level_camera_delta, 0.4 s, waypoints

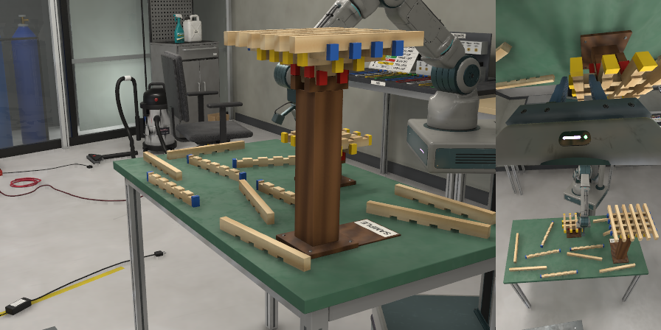R 206 373 1610, 44 87 24, -48 0 88, 40. Base. Camera 1293, 0 26 97, 100 1 0

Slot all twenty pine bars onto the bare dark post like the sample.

R497467507499501501500 B500500500
